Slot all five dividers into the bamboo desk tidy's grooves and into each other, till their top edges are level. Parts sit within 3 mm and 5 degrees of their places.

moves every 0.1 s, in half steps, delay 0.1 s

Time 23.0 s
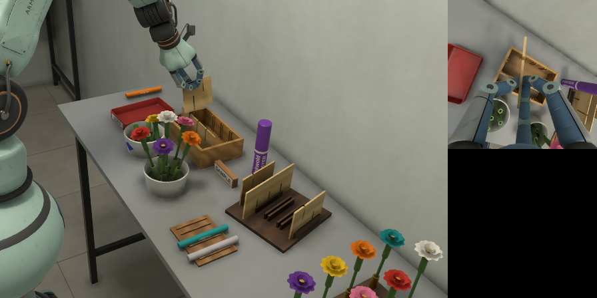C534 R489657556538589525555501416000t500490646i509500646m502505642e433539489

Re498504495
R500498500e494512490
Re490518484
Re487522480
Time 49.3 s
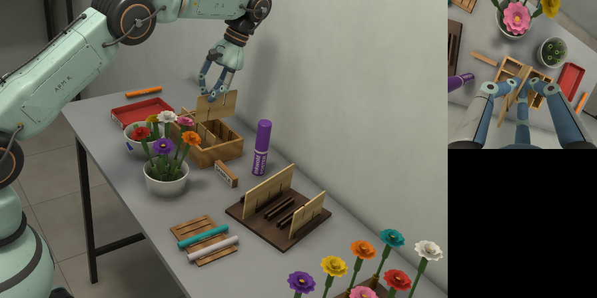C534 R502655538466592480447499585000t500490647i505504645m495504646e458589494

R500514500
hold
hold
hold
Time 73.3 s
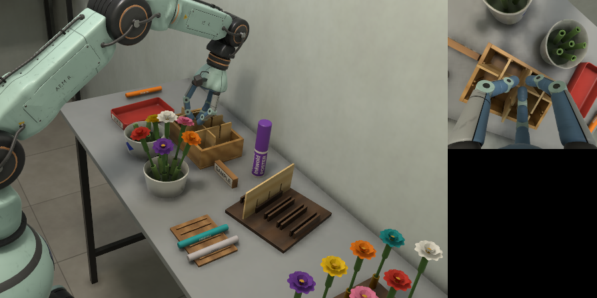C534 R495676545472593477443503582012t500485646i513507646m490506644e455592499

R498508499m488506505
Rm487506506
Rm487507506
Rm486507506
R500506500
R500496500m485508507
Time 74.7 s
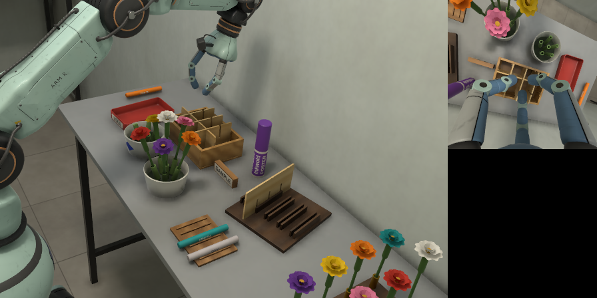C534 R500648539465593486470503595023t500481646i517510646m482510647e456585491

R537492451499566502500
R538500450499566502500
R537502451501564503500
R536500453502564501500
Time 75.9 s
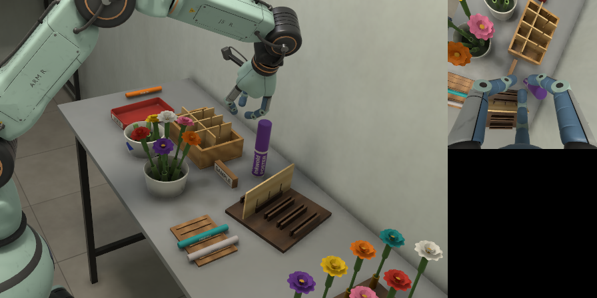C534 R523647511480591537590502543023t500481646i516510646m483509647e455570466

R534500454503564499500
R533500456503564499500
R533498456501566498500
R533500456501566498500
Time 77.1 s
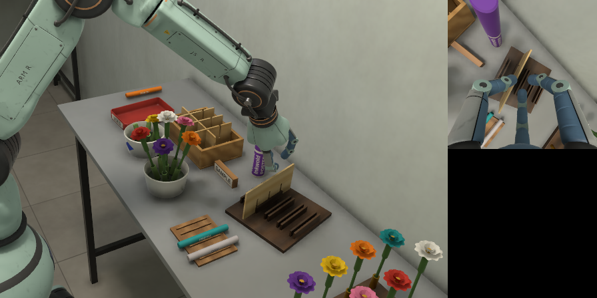C534 R543666488531589534573500432023t500481646i517510646m483509647e449564459

R500528500
R500514500
hold
hold
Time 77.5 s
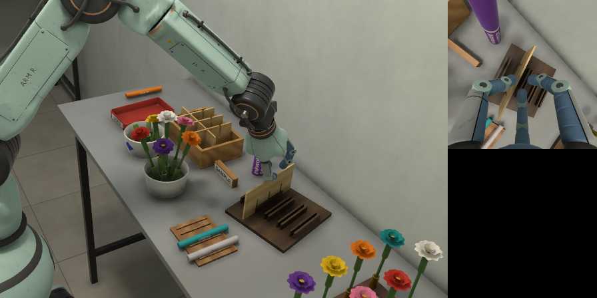C534 R543671488531589534572500431023t500481646i517510646m483509647e452566460

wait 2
R501512498
R499524497
R498534499
R497536501t500504500i496498500m505498500
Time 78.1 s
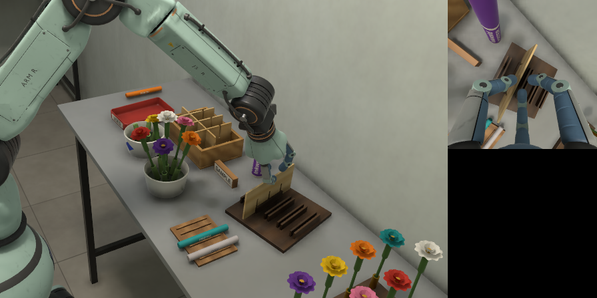C534 R543674487531589534573500431023t500481646i517510646m483509647e453567460

R497530501
R499520502t500504500i496498500m505497500
R499510502t500504500i496497500m505497500
Rt500504500i496497500m505497500
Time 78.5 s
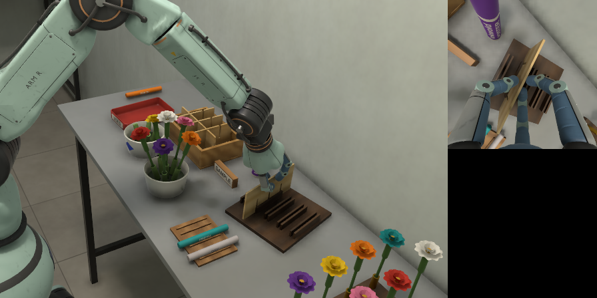C534 R543680487531589533572500431015t500485646i513508647m487508647e456569461

Rt500504500i496497500m505497500
Rt500505500i495497500m505497499
Rt500499500i495497500m506496499
Rt500506496i492495495m508494494
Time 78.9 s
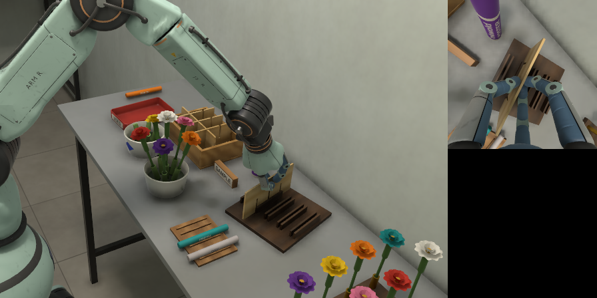C534 R543680488531589533572500431006t500488647i509505647m492505647e456569461

Rt500514492i486491489m515490489
Rt500520489i479488483m521487482
R500498500t500518490m520488484
R501486498i482489486
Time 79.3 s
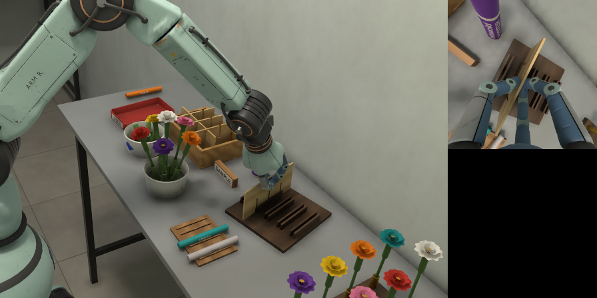C534 R543680488531589533572500431000t500489646i505504645m496504645e456569461

R501470498
R500442500
R500414500
R500386500
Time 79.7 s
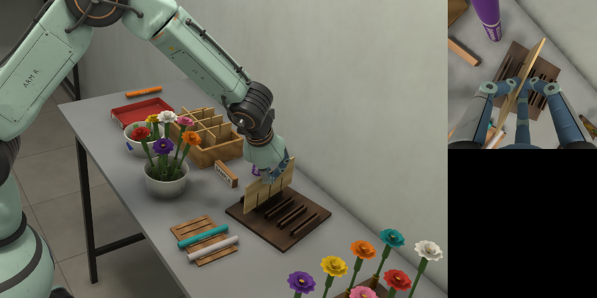C534 R543674487531589534572500431000t500489646i506503645m496504645e453567460

R499372502
R495368506500496500500
R490374515500490500500
R477396542499474502500
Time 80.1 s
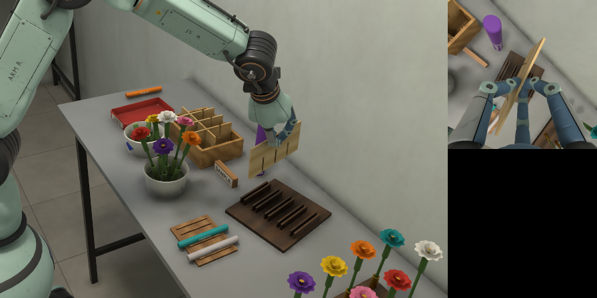C534 R542647488531589534573500432000t500489646i506503645m496504645e442560458

R463422571499456502500
R451454594502442501500
R444480609502436501500
R442496614502432501500
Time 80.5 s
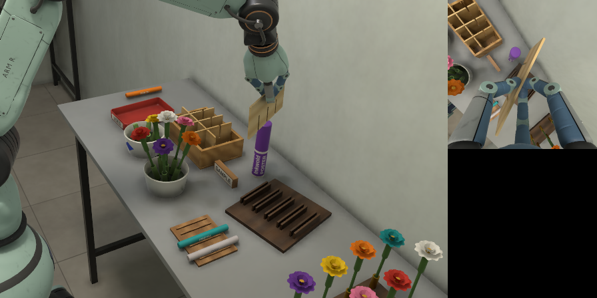C534 R534629502520589541590500456000t500489646i506503645m496504645e438558460

R439502615501432503500
R439504615501432503500
R442508614503432504500
R442522612503434504500
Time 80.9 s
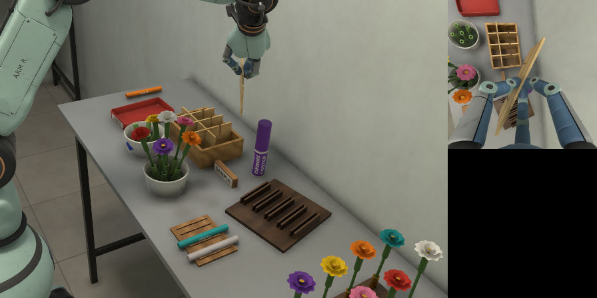C534 R520628527497589545600501506000t500489646i506503645m496504645e442562466

R445544607502436501500
R456572585502450501500
R471590559502466501500
R485586530502482501500
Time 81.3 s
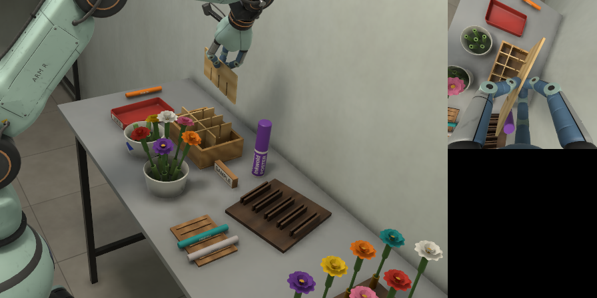C534 R508637549476589539587502549000t500489646i506503645m496504645e449571478

R493576514502492501500
R497556505
R498542499
R501524498500500500500
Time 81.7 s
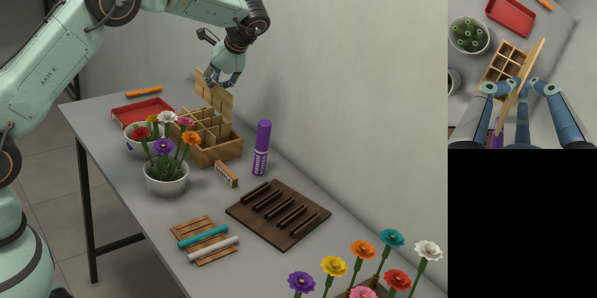C534 R505654553472588538583502556000t500489646i506503645m496504645e453576482

R501512498
R500504500
hold
hold
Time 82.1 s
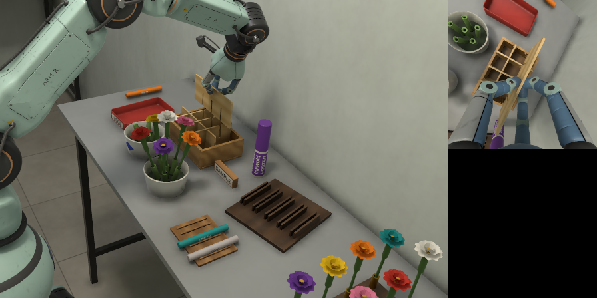C534 R505657553472588538583502556000t500489646i506503645m496504645e454577482

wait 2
R501508503497502501500
R500516504496502500500
R500522504496502500500
R499524502
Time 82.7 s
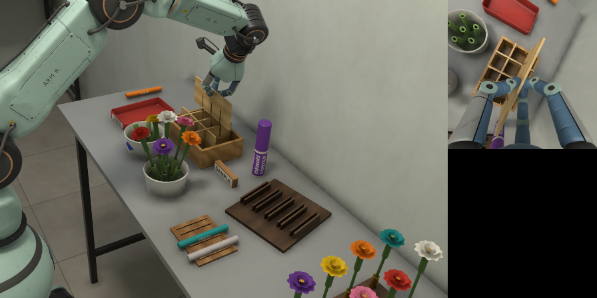C534 R505659553472589536583503556000t500489646i506503645m496504645e454577483

R500524500
R500522500
R500524500
R500522500
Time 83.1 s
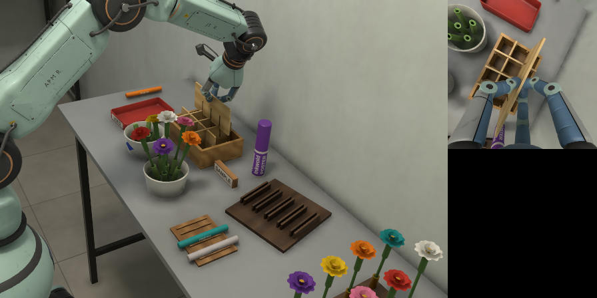C534 R505664554473589536583503555000t500489646i506503645m496504645e455579484

R500516500
hold
hold
R500502500
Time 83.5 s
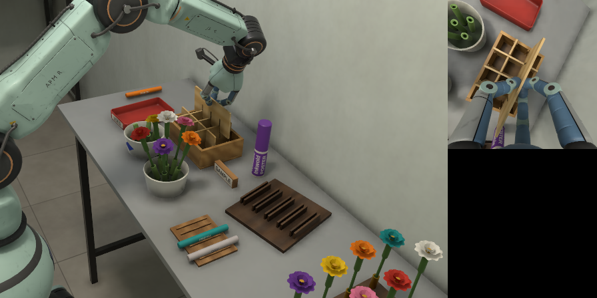C534 R505666554473589536583503555000t500489646i506503645m496504645e456580485

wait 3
R501504498499500502500
R503508499500500504500
R503514499
R502516501
R500516500
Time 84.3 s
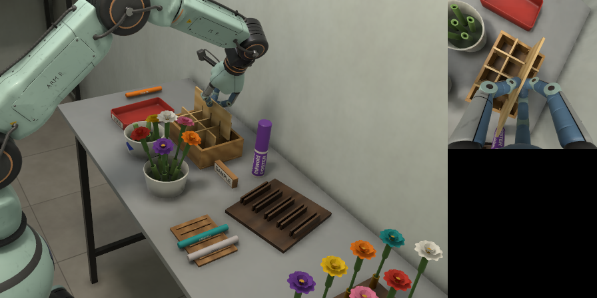C534 R505668553471589536583505555000t500489646i505503645m496504645e457581485

R500518500
R500524500
R500526500
R500522500
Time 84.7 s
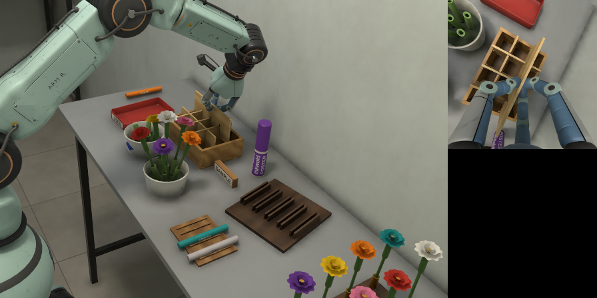C534 R505671553471589536583505555000t500489646i506503645m496504645e458582486

R500518500
hold
hold
hold
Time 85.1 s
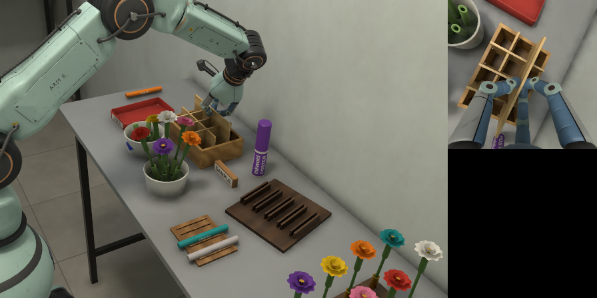C534 R505674553471589536583505555000t500489646i506503645m496504645e458583486

Rt500509496i490494494m510493494
Rt500499500i499500500m501500500
Rt500498500i502501500m498501500
Rt500496499i503502499m497502499
Ri502501499m498501499
Rt500498500
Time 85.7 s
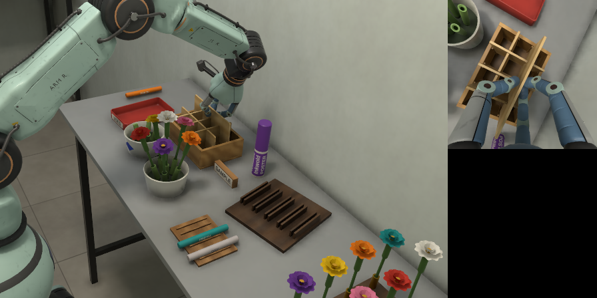C534 R505675553471589536583505555006t500486646i509505645m493506645e458583486

Rt500501500
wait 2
R502498501
R502492501
R502482501m499500500
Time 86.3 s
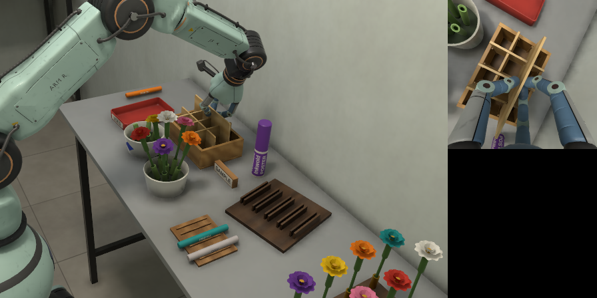C534 R506674553471589536583505555007t500486646i510506645m493506645e458583486

R500468500
R500460500
R493466501
R480486504t500499501i502501501m497501501
